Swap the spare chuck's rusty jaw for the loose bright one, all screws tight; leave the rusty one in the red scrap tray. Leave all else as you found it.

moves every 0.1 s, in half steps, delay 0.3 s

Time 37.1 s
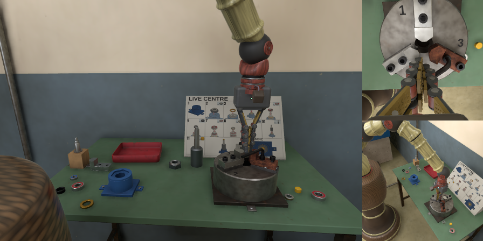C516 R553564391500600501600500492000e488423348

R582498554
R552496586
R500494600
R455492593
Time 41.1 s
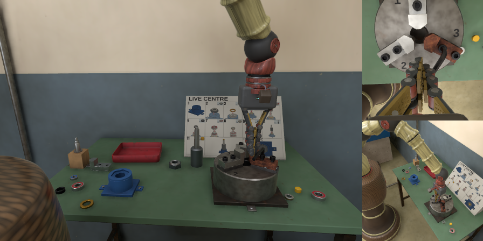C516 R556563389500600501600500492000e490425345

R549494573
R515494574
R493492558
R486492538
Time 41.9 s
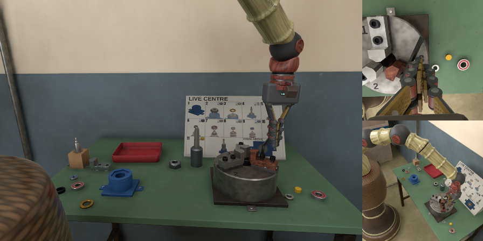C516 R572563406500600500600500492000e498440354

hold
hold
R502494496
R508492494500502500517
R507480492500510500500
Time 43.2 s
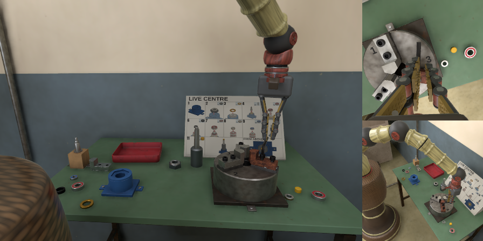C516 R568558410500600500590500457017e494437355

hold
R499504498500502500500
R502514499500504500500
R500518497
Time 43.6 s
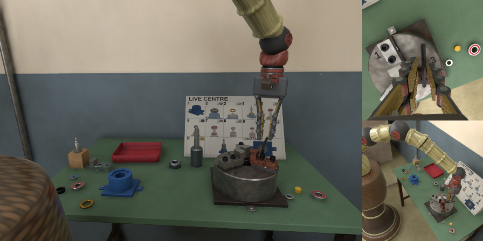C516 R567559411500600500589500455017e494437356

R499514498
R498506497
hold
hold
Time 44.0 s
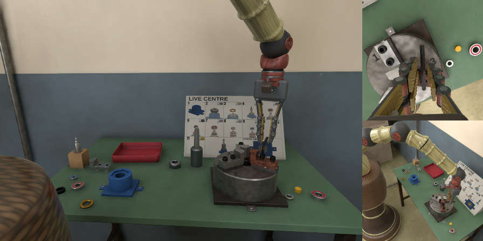C516 R568562411500600500588500453017e495439356

R497496500502500499483
hold
hold
hold
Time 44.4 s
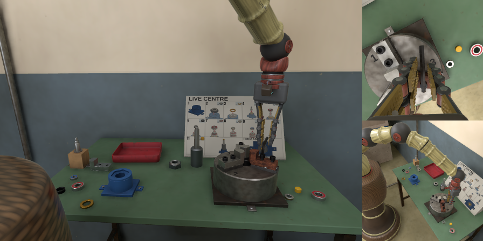C516 R568563411500600500588500453017e495439356

hold
hold
hold
hold
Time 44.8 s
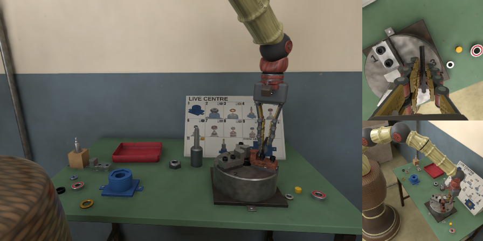C516 R568563411500600500588500453007e495439356

hold
hold
hold
hold
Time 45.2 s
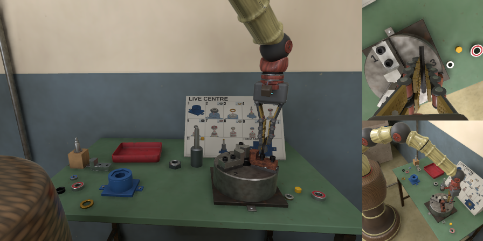C516 R568563411500600500588500453006e495439356

R491494502500484500500
R484494505500466500500
R476494505499450498500
R474494505500440500500
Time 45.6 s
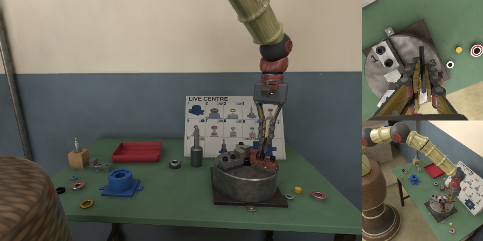C516 R568563411500600501589500454006e495439356

R471494501498438501500
R474494499498442501500
R478496497500452500500
R482496496500466500500
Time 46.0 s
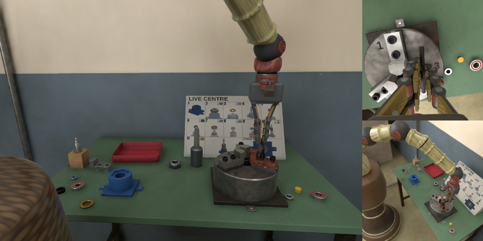C516 R563563412501600501600499492006e492436357

R490494497500482500500
hold
R496498498
hold
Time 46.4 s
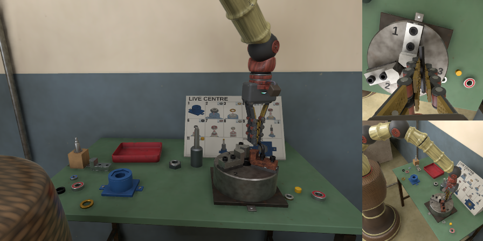C516 R559563412501600500597499523006e491434357

hold
R497492500
R497488500
R499484498
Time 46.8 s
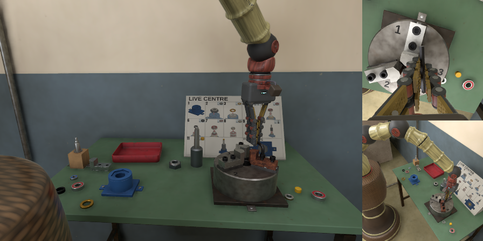C516 R559563412500600500597500524006e491434357

R499484498
R499486498
R497486500
R494480502500498500500
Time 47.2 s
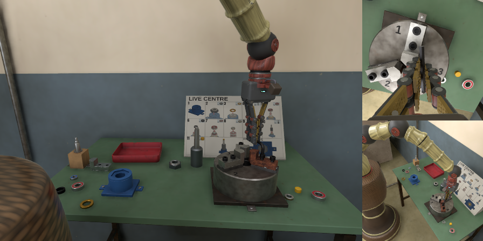C516 R559561412500600500597500524006e490433357

R487474510500492500500
R473480530501472502500
R454490549502452503500
R444498559502438503500
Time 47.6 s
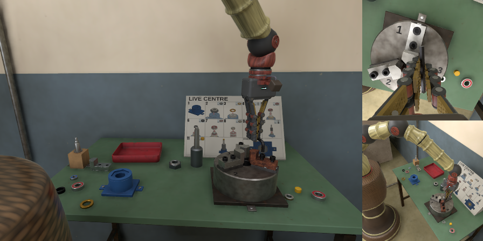C516 R559559413500600500597500525006e489432357

R441500561504432502500
R449504553504438502500
R460508540504448502500
R475512523502468503500
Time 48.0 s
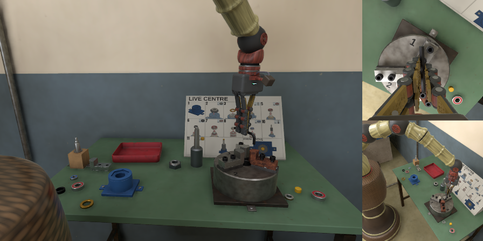C516 R550557424498600501581501559006e484432362

R489514508501486502500
R496510501
hold
hold
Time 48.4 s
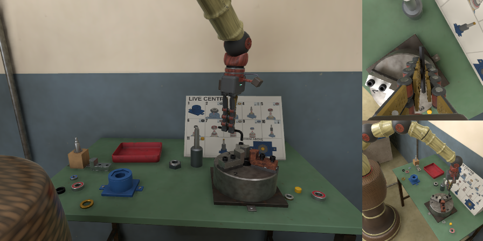C516 R543560431496600501558501581006e483435366

hold
R500496507500498500500
R504500515
R504502512
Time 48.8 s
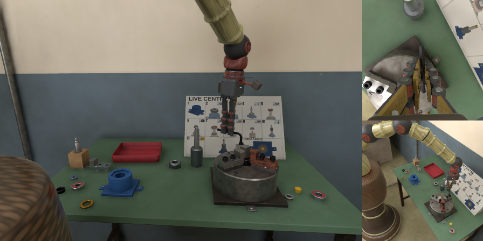C516 R542562431496600502557501582006e483435366

R500502503
R499500498502500499500
R498498497
R496498495499498498500
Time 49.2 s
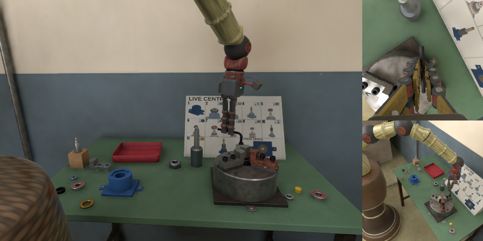C516 R543563434495600501557502582006e484438368

R494498495499496498500
R494498499500500500500
R494498502501504502500
R500498503501504502500
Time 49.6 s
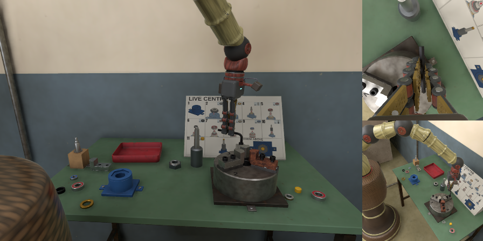C516 R543563434496600502556501583006e483437368

R503498500500504500500
R502498496500502500500
R498498494500498500500
R496498495
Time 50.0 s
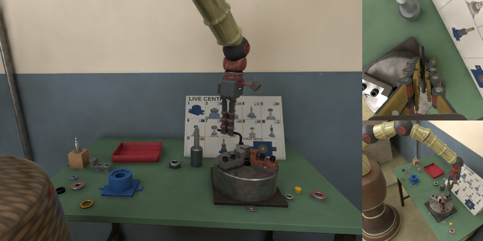C516 R543563434496600502557501582006e484438368

hold
R496496498500500500500
hold
R496496498
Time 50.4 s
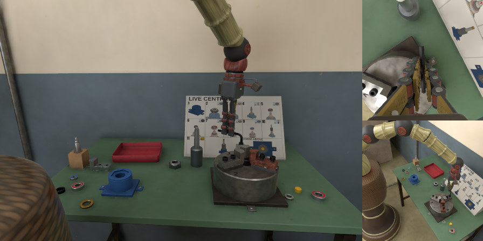C516 R543563434496600502556500583006e484438368

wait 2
R496498498501500502500
R498500497
R496502498500500500500
R494500499498500497516
hold
R496496498499502498500
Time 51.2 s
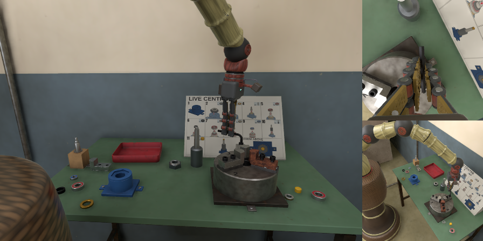C516 R543564434496600503556500583006e484438368

hold
hold
hold
hold
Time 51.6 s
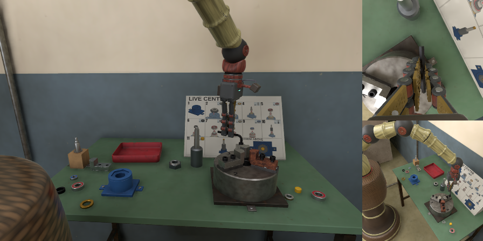C516 R543565434498600501556500583006e483438368

hold
hold
hold
R497478500
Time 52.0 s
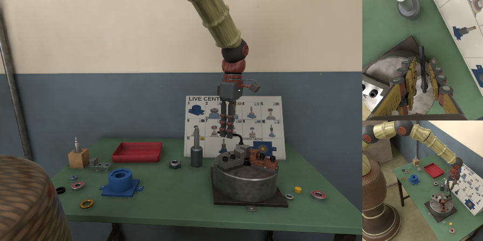C516 R543564434498600501557500582022e483438368

R498460497
R506446485
R516448468500500500503
R535460444
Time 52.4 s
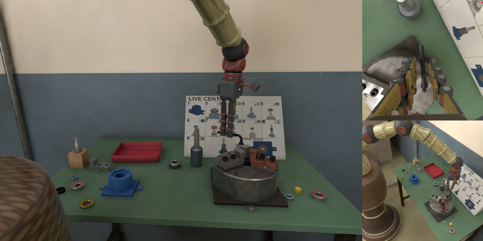C516 R543561434498600501557500582022e483436367

R549480419499500498500
R561492405
R563494403499500498500
R560498403
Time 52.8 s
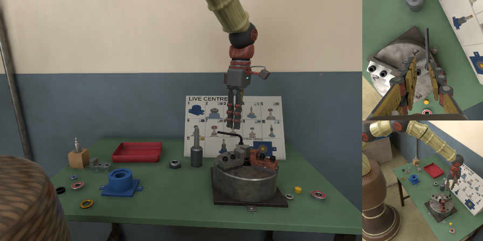C516 R550553423498600501557500582024e485430360

R556504408498500497500
R547518423
R534532442
R519538466
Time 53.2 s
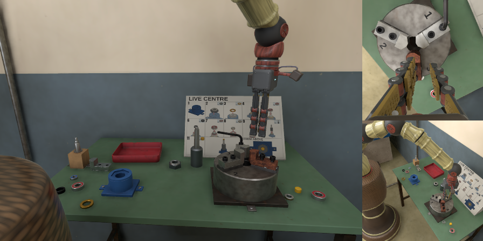C516 R564554402499600501557500582025e491429350

R508530487
R500514497
hold
hold
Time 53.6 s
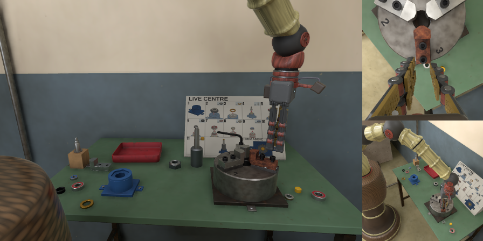C516 R570562394499600500557500582025e496433347

hold
R498512497
R496528498
R496532498
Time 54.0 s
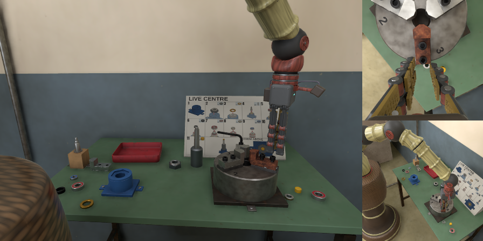C516 R570562394500600500557500582025e496433348

R497524500
R496512498
hold
hold
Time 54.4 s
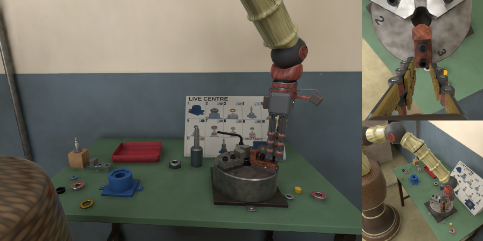C516 R570569394500600500557500582025e497437349

R497494500500500500485
hold
R499496498
hold
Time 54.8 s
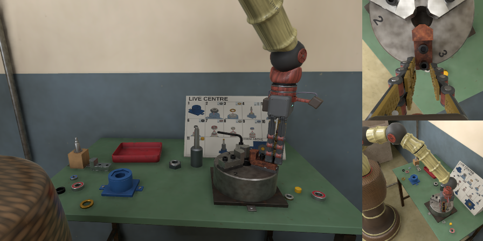C516 R569569394500600500557500582025e498437349

hold
hold
hold
hold
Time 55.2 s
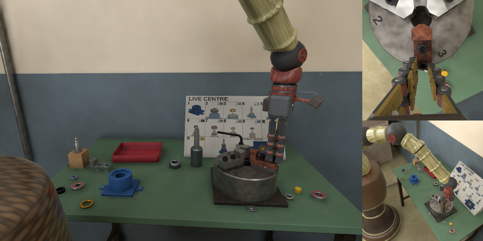C516 R570569394500600500557500582015e498437349

R495496496500500500494
hold
hold
hold
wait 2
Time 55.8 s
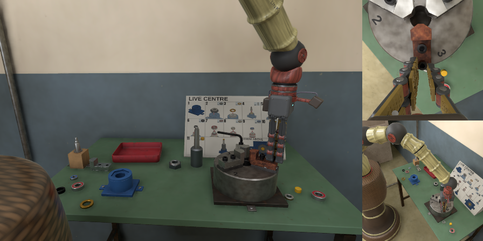C516 R570569394500600500557500582015e497437349

hold
R495482496
R495464496
R493448498
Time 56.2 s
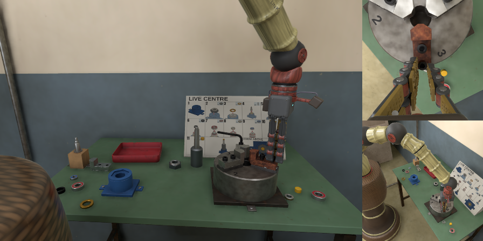C516 R570569394500600500557500582015e497437349

R490444500
R473452507
R451462514500498500500
R419480522500496500500
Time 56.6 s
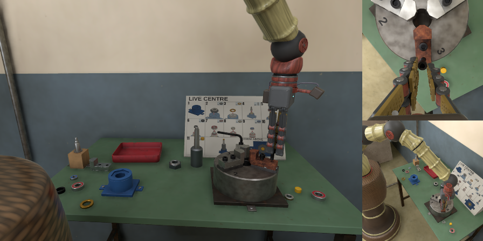C516 R569560394500600500557500582015e495431347

R398494531500494500500
R388504531498492501500
R388506531500492503500
R391504531501490502500
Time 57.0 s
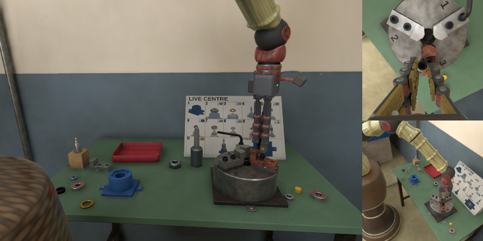C516 R553556399501600500555499584015e485423349

R391504531501490502500
R390504530501490502500
R390504530501490502500
R391504531500488500500
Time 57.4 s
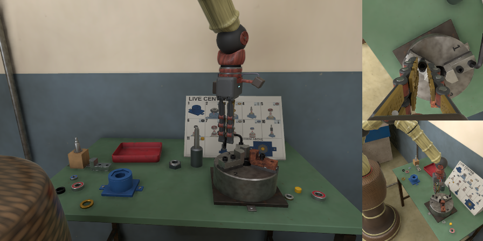C516 R530558406501600500548500587015e474417353

R389504532498488501500
R389504532500488503500
R389504532501490502500
R390504530501490502500
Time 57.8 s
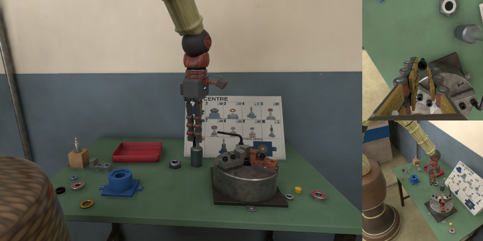C516 R506560413501600500541500591015e462413357

R390504530501488502500
R391504531501488502500
R389506532501490502500
R391504534501490502500
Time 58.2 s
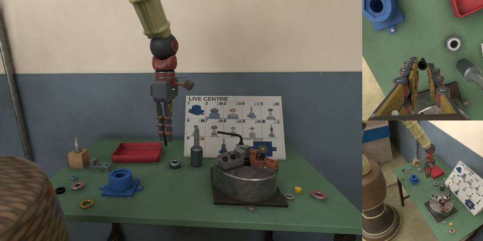C516 R483561420501600500533500594015e450411361

R391504531500488503500
R391504531500488503500
R391506531501490502500
R391508531501490502500
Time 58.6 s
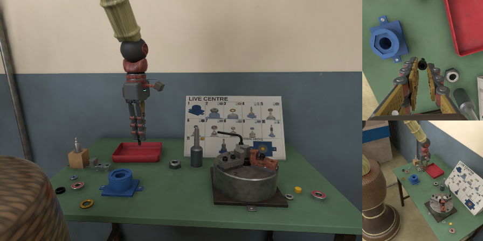C516 R459563427501600500525500597015e439411365

R394512529501490502500
R406524528501492502500
R421536524501494502500
R445548516500494503500
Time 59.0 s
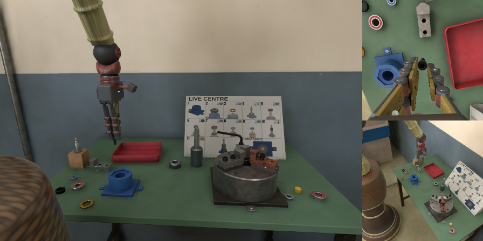C516 R436566434501600500518500598015e426413370

R467552509
R487544502
R497530500
R500516497503500500500
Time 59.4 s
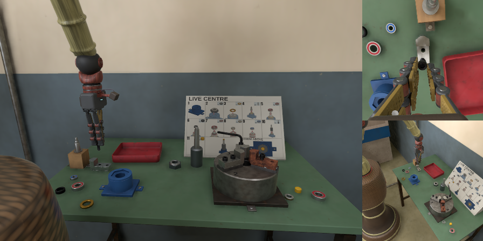C516 R423576438501600499514501599015e420421378

hold
hold
hold
hold
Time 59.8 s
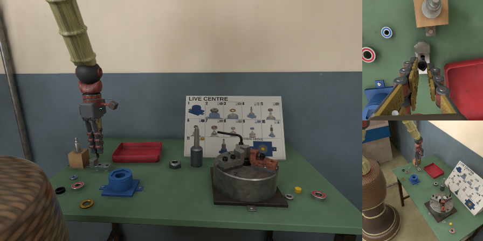C516 R422581439500600500514500599015e420424380

hold
R504496499
R506498498
hold
hold
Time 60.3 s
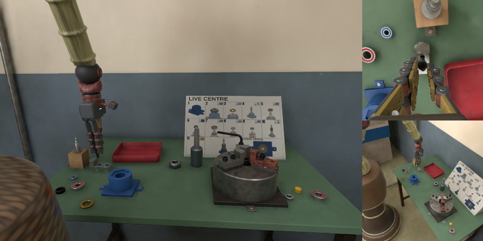C516 R422581439500600500514500599015e420424380

hold
R503512498
R505528496
R505534496
R503528498
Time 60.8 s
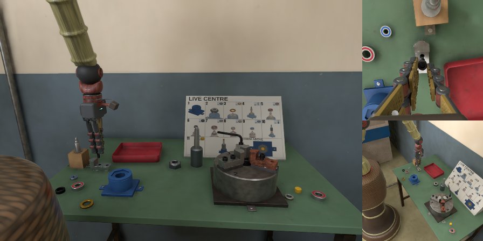C516 R423581439500600500514500599015e420425380

R502518496
R501508494
R500500497
R499498498
